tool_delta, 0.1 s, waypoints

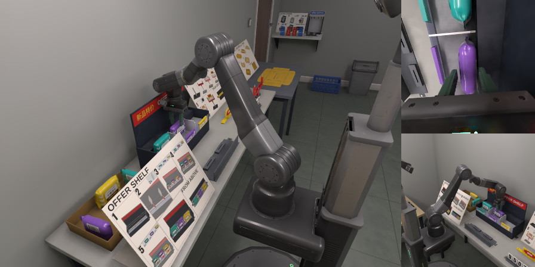R -145 626 1090, -1 100 0, -91 -1 43, 42. Base. Camera 784, -2 54 84, 100 4 0

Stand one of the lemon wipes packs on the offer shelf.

R507499471501500500500 B501500500
